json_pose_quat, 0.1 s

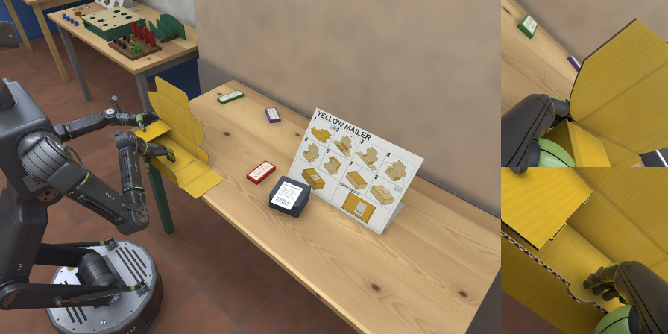R 406 -49 816, 2 -1 -100, 99 11 2, 92, tips 15 -7 124, 21 100 125, 4 101 125, -13 100 122, -28 100 105. L 497 110 886, 5 -100 -3, -100 -5 7, 96, tips 16 10 123, 21 -103 125, 4 -106 125, -12 -107 121, -28 -105 102. Base. Camera -10 -1101 1808, 48 54 -69, 75 -66 0
{"right": {"position": [0.406, -0.049, 0.816], "rotation": [0.011, 0.667, 0.745, 0.003], "gripper": 0.092, "thumb": [0.015, -0.007, 0.124], "index": [0.021, 0.100, 0.125], "middle": [0.004, 0.101, 0.125], "ring": [-0.013, 0.100, 0.122], "little": [-0.028, 0.100, 0.105]}, "left": {"position": [0.497, 0.110, 0.886], "rotation": [0.497, 0.537, -0.476, 0.488], "gripper": 0.096, "thumb": [0.016, 0.010, 0.123], "index": [0.021, -0.103, 0.125], "middle": [0.004, -0.106, 0.125], "ring": [-0.012, -0.107, 0.121], "little": [-0.028, -0.105, 0.102]}, "base": [0.000, 0.000, 0.000]}

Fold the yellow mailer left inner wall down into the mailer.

{"right": {"position": [0.403, -0.051, 0.805], "rotation": [-0.004, 0.668, 0.744, -0.017], "gripper": 0.089, "thumb": [0.015, -0.006, 0.125], "middle": [0.004, 0.096, 0.127]}, "left": {"position": [0.499, 0.110, 0.882], "rotation": [0.494, 0.535, -0.479, 0.490], "gripper": 0.085, "thumb": [0.006, 0.006, 0.123], "index": [0.021, -0.098, 0.126], "middle": [0.004, -0.106, 0.126], "ring": [-0.012, -0.106, 0.122]}}
